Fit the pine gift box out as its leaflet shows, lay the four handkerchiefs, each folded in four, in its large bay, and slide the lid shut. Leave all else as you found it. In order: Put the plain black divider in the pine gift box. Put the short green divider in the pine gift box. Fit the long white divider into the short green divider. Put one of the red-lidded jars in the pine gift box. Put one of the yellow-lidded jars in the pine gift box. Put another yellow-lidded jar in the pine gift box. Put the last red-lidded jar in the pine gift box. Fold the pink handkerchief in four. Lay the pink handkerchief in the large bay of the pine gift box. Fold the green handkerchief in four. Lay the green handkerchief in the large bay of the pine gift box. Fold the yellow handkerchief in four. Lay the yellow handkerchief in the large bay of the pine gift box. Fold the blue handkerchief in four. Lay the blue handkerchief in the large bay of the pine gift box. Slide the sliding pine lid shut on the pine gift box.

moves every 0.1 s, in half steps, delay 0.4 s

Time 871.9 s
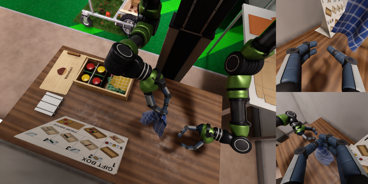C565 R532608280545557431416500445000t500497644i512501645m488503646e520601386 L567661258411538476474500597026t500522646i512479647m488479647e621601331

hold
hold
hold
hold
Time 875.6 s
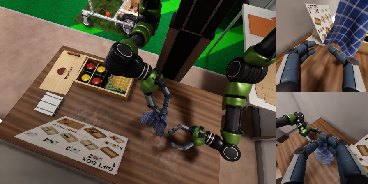C565 R532608280545557431416500445000t500497644i512501645m488503646e520601386 L554657260404526492491500600034t500526646i512475647m488475647e618600321

L481500507500508500500
L474500508500512500500
L470500509500514500500
L466500510500516500500
L466504510500516500500
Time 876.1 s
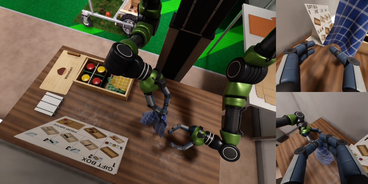C565 R532608280545557431416500445000t500497644i512501645m488503646e520601386 L553657260404526493493500600039t500529646i512473647m488473647e618600321

L464504509499516499500
L464506509499516499500
L469506508500514500500
L473506509500512500500
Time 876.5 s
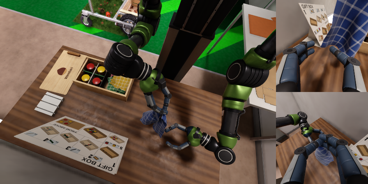C565 R532608280545557431416500445000t500497644i512501645m488503646e520601386 L548657261403526500500500600040t500529646i512472647m488472647e616599317

L481504507500508500500
L489502505500506500500
L493500504
hold
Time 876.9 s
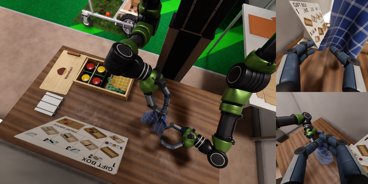C565 R532608280545557431416500445000t500497644i512501645m488503646e520601386 L542658263404526509509500600040t500529646i512472647m488472647e613597310

hold
hold
hold
hold
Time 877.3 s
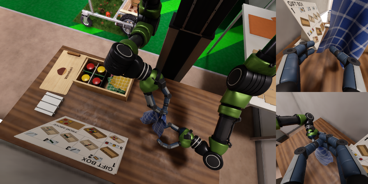C565 R532608280545557431416500445000t500497644i512501645m488503646e520601387 L540659263404526513513500599040t500529646i512472647m488472647e611595307

L501498501
hold
hold
L501498501
hold
